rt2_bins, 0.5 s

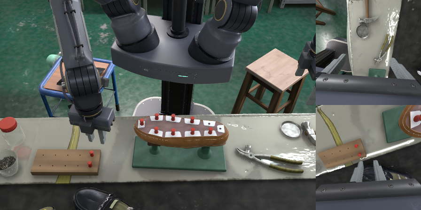R 535 -128 167, 0 0 -100, 0 100 0, 25. L 276 433 256, 0 0 -100, 98 19 0, 110. Base. Camera 1009 159 886, -66 -15 -74, -23 97 0

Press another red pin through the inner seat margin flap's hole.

0 137 102 60 128 128 128 197 128 128 128 128 128 128 0 128 128 128
